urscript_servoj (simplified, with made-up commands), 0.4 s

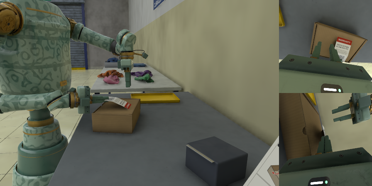R joints -20 9 -19 118 72 -17 -153, 386 -62 117, 83 56 -8, 8 1 100, 0. L joints 72 17 -73 93 110 -125 122, 464 45 167, 3 0 -100, 12 -99 0, 28. Torso joints 369. Base. Camera 704 -912 353, -19 96 -23, 98 19 0
right: servoj([-0.3573, 0.1506, -0.3271, 2.0608, 1.2632, -0.2893, -2.6735])
right: rq_move(254)
left: servoj([1.2524, 0.2942, -1.2674, 1.6305, 1.9147, -2.1794, 2.1217])
left: rq_move(191)
set_torso([0.369])
set_base([0.000, 0.000, 0.0000])

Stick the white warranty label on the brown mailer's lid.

right: servoj([-0.3569, 0.1516, -0.3272, 2.0603, 1.2637, -0.2896, -2.6728])
left: servoj([1.2809, 0.0734, -1.2778, 1.3949, 1.8459, -2.1391, 2.0346])
set_base([0.000, 0.000, -0.0002])
